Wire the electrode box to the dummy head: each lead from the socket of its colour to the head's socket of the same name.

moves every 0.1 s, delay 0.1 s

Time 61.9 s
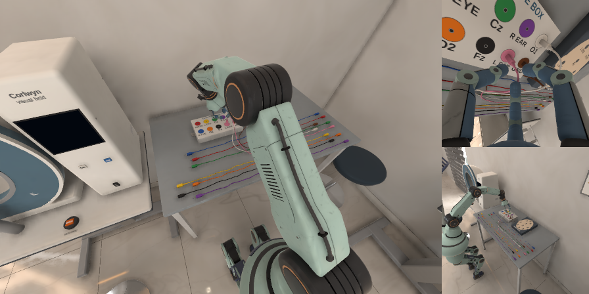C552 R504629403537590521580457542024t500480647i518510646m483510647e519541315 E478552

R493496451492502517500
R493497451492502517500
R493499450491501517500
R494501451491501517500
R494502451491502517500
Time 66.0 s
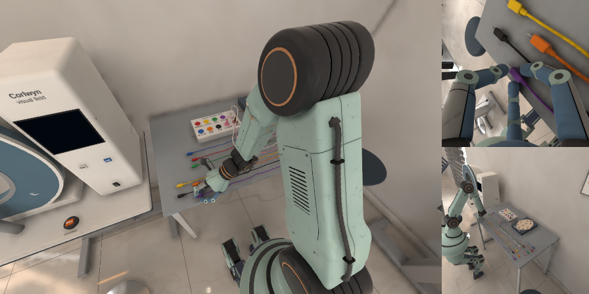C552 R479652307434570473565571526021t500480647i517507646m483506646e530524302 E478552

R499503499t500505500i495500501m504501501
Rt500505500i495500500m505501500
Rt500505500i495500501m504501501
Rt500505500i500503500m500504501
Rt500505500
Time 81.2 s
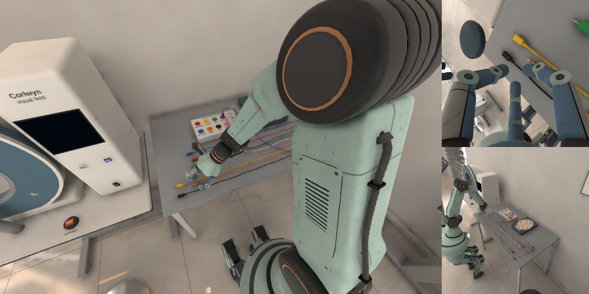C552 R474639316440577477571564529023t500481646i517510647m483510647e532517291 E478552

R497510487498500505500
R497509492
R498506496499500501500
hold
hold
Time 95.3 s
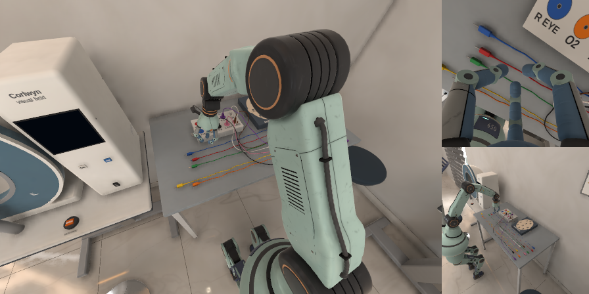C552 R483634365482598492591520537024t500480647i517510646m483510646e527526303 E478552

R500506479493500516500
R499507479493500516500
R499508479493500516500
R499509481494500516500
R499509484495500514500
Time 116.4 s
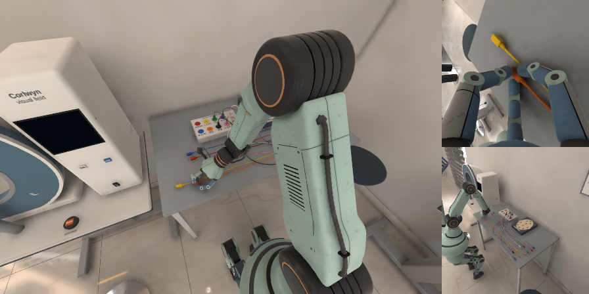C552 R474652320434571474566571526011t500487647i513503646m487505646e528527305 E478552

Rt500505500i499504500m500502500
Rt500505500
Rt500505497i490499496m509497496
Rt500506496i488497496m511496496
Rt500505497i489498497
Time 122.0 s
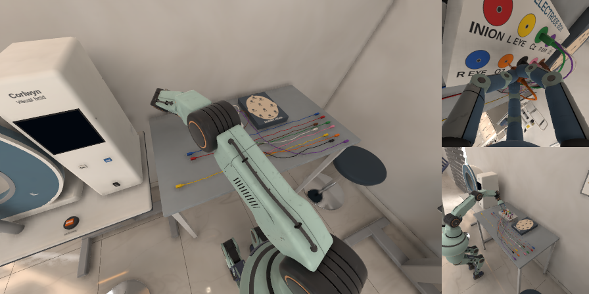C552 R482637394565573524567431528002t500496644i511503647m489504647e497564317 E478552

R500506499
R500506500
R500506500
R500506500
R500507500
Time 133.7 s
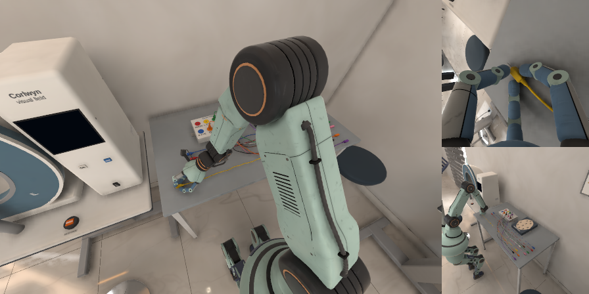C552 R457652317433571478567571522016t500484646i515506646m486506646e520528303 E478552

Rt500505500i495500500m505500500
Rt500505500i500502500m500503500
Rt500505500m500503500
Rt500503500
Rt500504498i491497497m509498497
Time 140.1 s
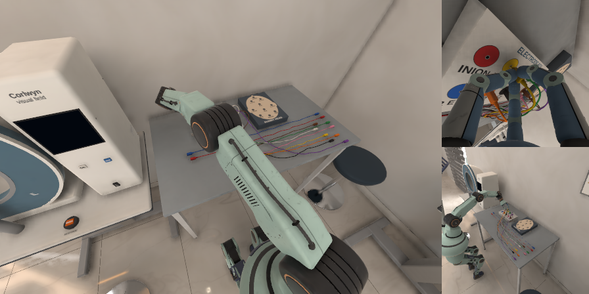C552 R477640408551577539561436546003t500495644i511505646m489505646e498568320 E478552

R500508500
hold
hold
hold
R501504500
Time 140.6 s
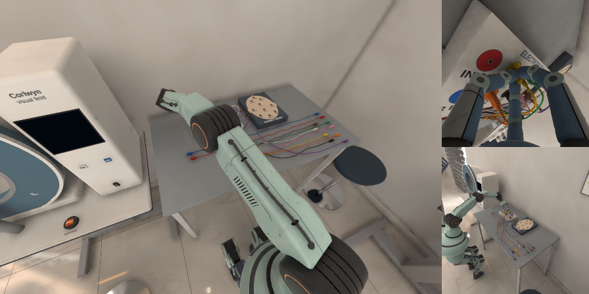C552 R477642408551577539561436546003t500496644i511506646m489505646e498569320 E478552

R501505500
R500505500
R500506500
hold
hold
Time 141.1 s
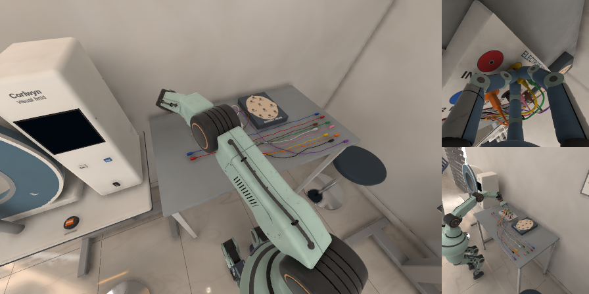C552 R477642408551576539561436546003t500496644i511506646m489506646e498569320 E478552

R501501500
R501498500
R501498500
R500498500i475493484m524494485
hold
hold
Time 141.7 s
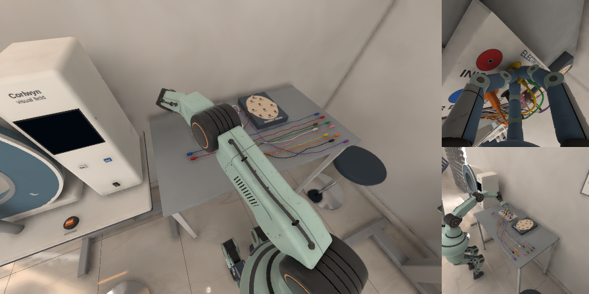C552 R477642408551577539561436546003t500495644i511506646m489505646e498568320 E478552

R500499500t500501500i487496494m513496494
Rt500501500i500500501m501500500
Rt500498500i502501500m498501500
Rt500496500i503503500m497503500
Rt500488500i506505499m494505499
Rt500488501i506505499m493506500
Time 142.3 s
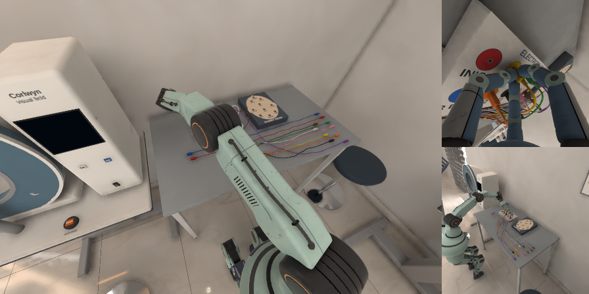C552 R477642408551577538562436546008t500493645i513506647m486506646e498568320 E478552

Ri503502500m497503501
Rt500496502
R500500500t500496502
R500498500t500495502m501499500
R499496499t500495502
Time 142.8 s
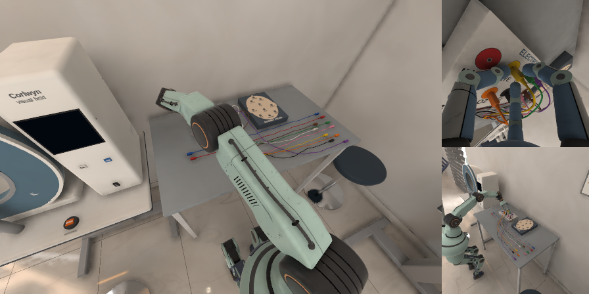C552 R477641408551577538561436546023t500483646i518510647m482510647e498568320 E478552

R497494498t500495502
R495492495t500499501
R493489491499500501500t500501499
R493489488498501504500t500502499
R495490486496502508500
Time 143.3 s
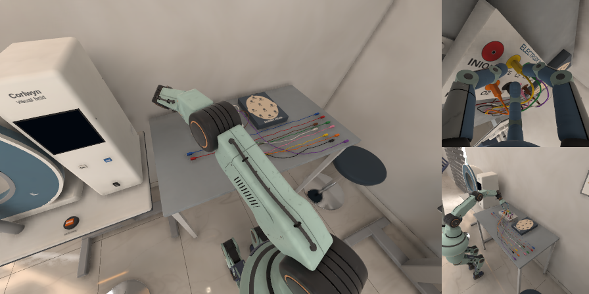C552 R475638406551577538562436546025t500479647i518510647m482510647e498565318 E478552

R497492484494502511500
R499493483492502514500
R500494481491502515500
R501495480491503516500
R502496479491503516500
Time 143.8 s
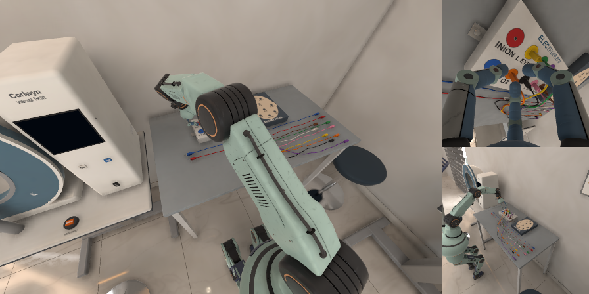C552 R473633395532591525576459550024t500480647i518510647m482510647e504552315 E478552

R503497479491503516500
R503499479491502516500
R503500480491502516500
R504500480491503516500
R505501480491503516500
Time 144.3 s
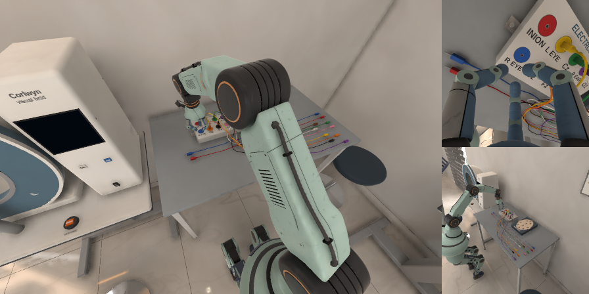C552 R473633385507599510585489551024t500480647i518510647m482510647e514539311 E478552

R505502480491502516500
R505503480491502516500
R505504480491503516500
R505505480490502515500
R505505480491502515500
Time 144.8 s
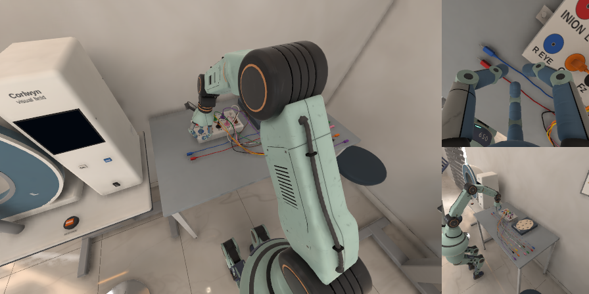C552 R475634372474596493586526544024t500480647i518510647m482510647e524531308 E478552

R505507480491503516500
R505508481491503516500
R504508482492502515500
R503508484492502513500
R503509486493502512500
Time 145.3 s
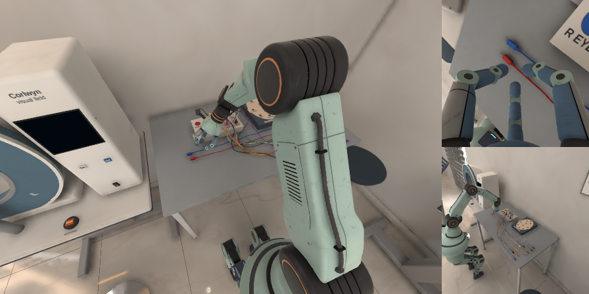C552 R477638361448583480576556534024t500480647i518510647m482510647e530530309 E478552

R503509489494501510500
R502510490495501509500
R500510493496501507500
R499511495
R499508496499500501500
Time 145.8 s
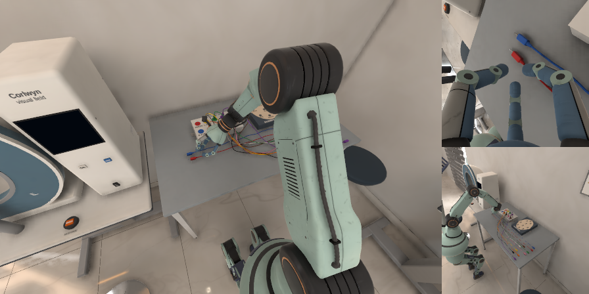C552 R477642356435571474566570526024t500480647i518510647m482510647e533533314 E478552

R500504498
hold
R500500500
hold
R497501499
R493503499
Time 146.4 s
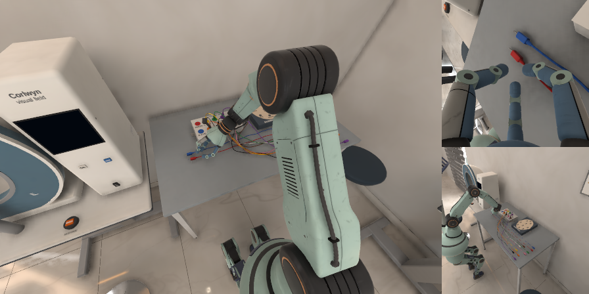C552 R477644355434571474566571526024t500480647i518510647m482510647e533535315 E478552

R488505498500501500500
R484506498500502500500
R483507497500502500500
R483509497500502500500
R488511497
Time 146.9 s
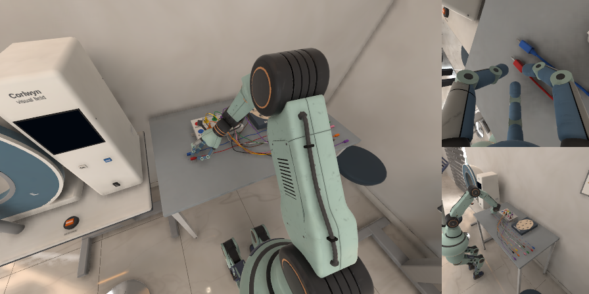C552 R471646354434571475566571525024t500480647i518510647m482510647e529536315 E478552

R494512498
R499511499
R500508500
R500505501
Rm500502500
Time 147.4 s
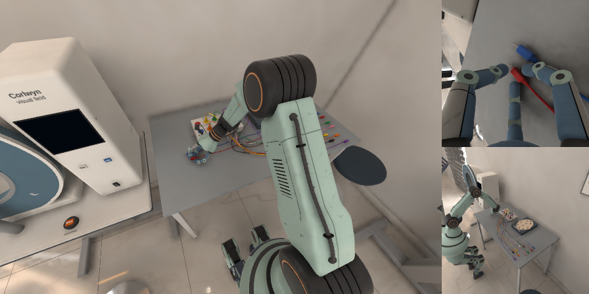C552 R467652353434571476567571524023t500480647i517509646m482508646e527539317 E478552

Ri500503501m500504501
Rm501505501
Ri501504502
Rt500505500i497501501m505501501
Ri496500501
Rt500505500i496500501m505500501
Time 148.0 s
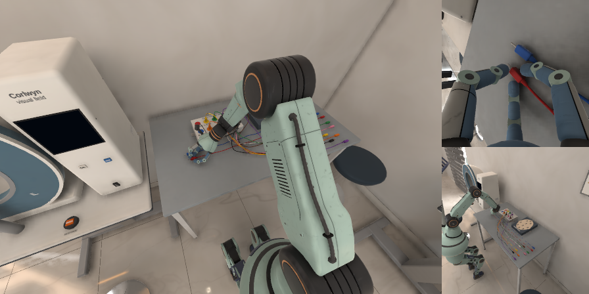C552 R467652353434571476567571524019t500482647i516507646m484506646e527539318 E478552

Rt500505500i496500500m505500500
Rt500505500i495499500m505500500
Rt500505500i499502500m501502500
Rt500505500i500502500
Rt500505500
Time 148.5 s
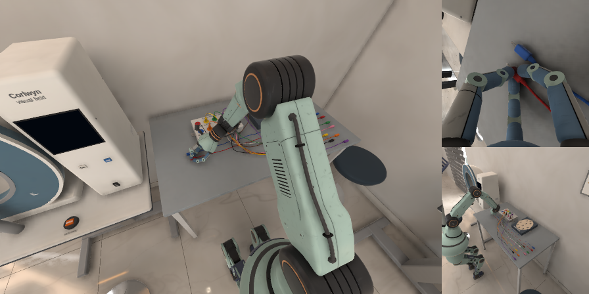C552 R467652353434571476567571524009t500490647i513505647m488505647e527540318 E478552

Rt500503498i494499498m506499498
Rt500506496i490496496m510497496
R500499500
R500495500t500506497i490496496m510496496
R501491500t500506497i489496495m511496495
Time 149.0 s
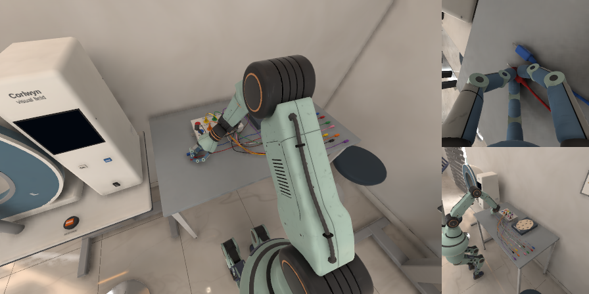C552 R467652353434571476567571524005t500493645i512505646m488505646e527539317 E478552

R501487500i488495494m512495494
R502484500t500506497i487495493m513494493
R502484500t500507496i486494492m514494492
R503487501i485493492m515494492
R503490501t500508496i484493491m516493491
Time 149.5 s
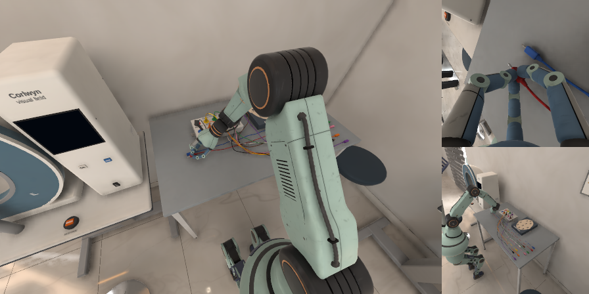C552 R468644353434571476567571524004t500495645i512505646m489504647e528535314 E478552

R501493501t500508495i483492490m517493490
Rt500509495i482492490m518492489
R500499500t500509494i481491488m519491488
Rt500510494i480491488m520491487
Rm521491487
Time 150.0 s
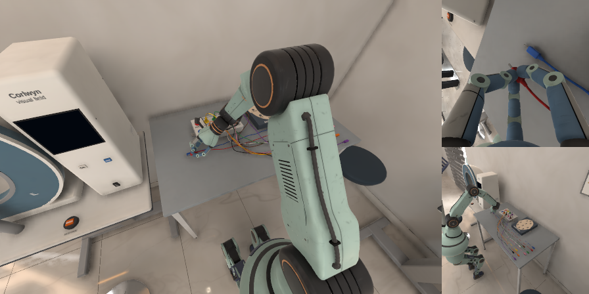C552 R469642353434571476567571524003t500496644i511504646m489504646e529534313 E478552

hold
R500497501
R500491502502500498500
R499488504503499495500
R498487506505498492500
R497487510506497490500
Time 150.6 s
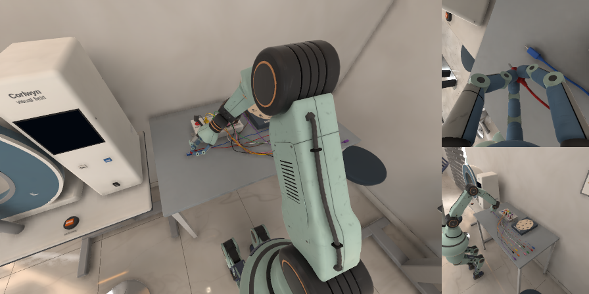C552 R469639354436574477569568526002t500496644i511504646m489504646e529531311 E478552

R497486514507496488500
R497486517509496486500
R496487518510496485500
R496489520510496484500
R496491520509496484500
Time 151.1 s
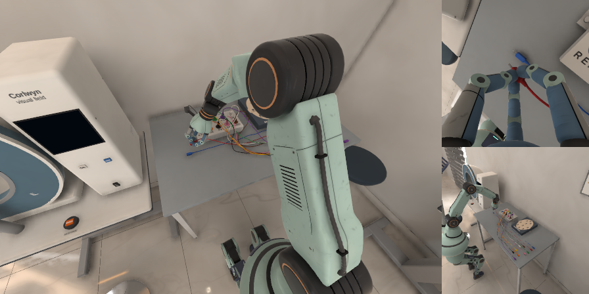C552 R468632362457589485580545540002t500496644i511504646m489504646e526528306 E478552

R495492521510496484500
R496493521510496485500
R496493521510496485500t500509495i479492487m521492487
R496495521510496484500
R496496521509496484500
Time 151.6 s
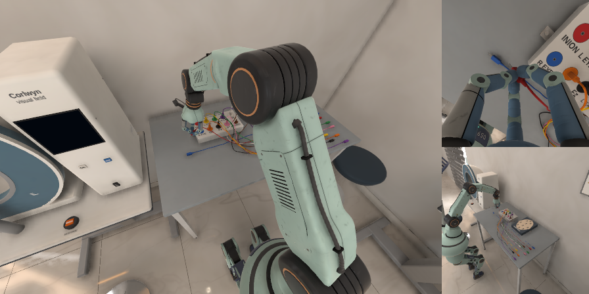C552 R466628374485599500585512552002t500496644i511504646m489504646e519532307 E478552

R496497522509496484500
R497499522510496484500
R497500521510495484500
R497501521510495485500
R497502521510496485500
